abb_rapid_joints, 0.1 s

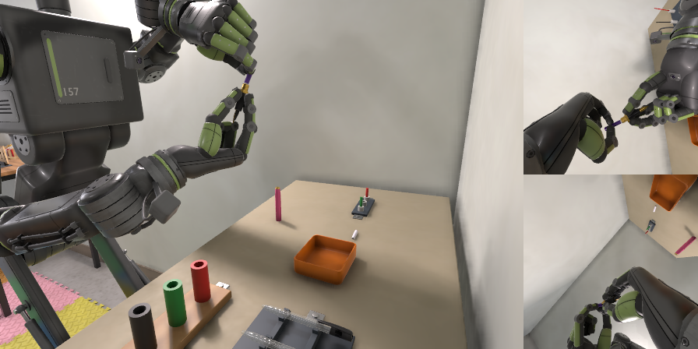R joints 21 10 -11 88 121 -53 90, 541 -54 1075, 17 47 86, 38 78 -50, 3, tips 15 38 124, 23 54 125, 6 57 126, -10 43 56, -22 42 51. L joints 123 6 -116 102 49 -67 50, 556 -30 1114, 64 44 -63, -65 75 -13, 0, tips 17 -38 106, 19 -53 109, 7 -45 63, -10 -43 55, -22 -42 50. Torso joints 418. Base. Camera 786 -435 1087, -47 84 -27, 88 48 -4
T_ROB_R: MoveAbsJ [20.7,9.9,-11.2,87.5,120.7,-52.6,89.8], vmax, fine, tool0;
T_ROB_R: g_MoveTo 2.7;
T_ROB_R: Set_thumb [15.0,37.8,124.4];
T_ROB_R: Set_index [23.4,53.8,125.4];
T_ROB_R: Set_middle [6.1,57.2,125.7];
T_ROB_R: Set_ring [-10.2,43.1,56.4];
T_ROB_R: Set_little [-22.1,41.6,51.3];
T_ROB_L: MoveAbsJ [123.3,6.0,-115.9,102.1,49.2,-67.1,50.0], vmax, fine, tool0;
T_ROB_L: g_MoveTo 0.0;
T_ROB_L: Set_thumb [16.7,-37.5,106.1];
T_ROB_L: Set_index [19.1,-52.8,108.7];
T_ROB_L: Set_middle [6.6,-45.1,62.7];
T_ROB_L: Set_ring [-9.8,-43.3,55.3];
T_ROB_L: Set_little [-22.1,-42.0,50.4];
Set_torso [417.7];
Set_base [0.0,0.0,0.0];

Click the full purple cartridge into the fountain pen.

T_ROB_R: MoveAbsJ [20.8,9.9,-11.3,87.6,120.6,-52.4,89.9], vmax, fine, tool0;
T_ROB_R: g_MoveTo 0.0;
T_ROB_R: Set_thumb [15.6,46.3,122.0];
T_ROB_R: Set_index [22.5,50.1,124.1];
T_ROB_R: Set_middle [6.1,50.2,122.7];
T_ROB_R: Set_ring [-10.3,43.1,56.7];
T_ROB_R: Set_little [-21.8,41.6,51.3];
T_ROB_L: MoveAbsJ [123.0,5.7,-116.1,102.2,48.9,-67.3,50.5], vmax, fine, tool0;
T_ROB_L: Set_thumb [21.2,-62.2,88.3];
T_ROB_L: Set_index [24.9,-28.7,86.5];
T_ROB_L: Set_middle [6.6,-45.1,62.9];
T_ROB_L: Set_ring [-9.9,-43.3,55.4];
T_ROB_L: Set_little [-21.4,-42.2,50.4];
Set_base [0.0,0.1,0.0];
